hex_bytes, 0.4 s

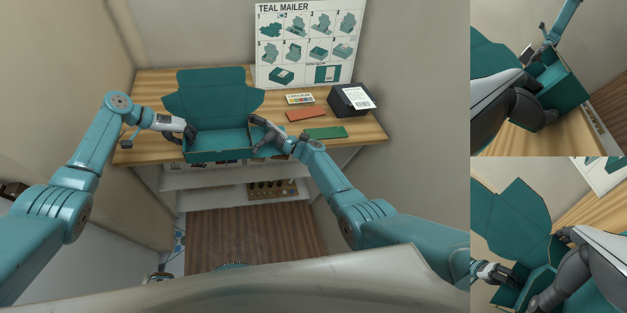R 34 506 430, -98 -2 -17, -18 4 98, 96, tips 16 -34 108, 26 120 115, 4 116 124. L -163 525 403, 21 98 5, -95 22 -20, 5, tips 15 -39 122, 20 -57 124, 5 -59 124. Base. Head -8 57. Camera 1395, 0 83 55, 100 0 0

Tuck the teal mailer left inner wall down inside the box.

800800800800800800000800800800800800800800800800802825873A367F97EAFFF7F086682B7FF7C88228007FE80F800800800800800
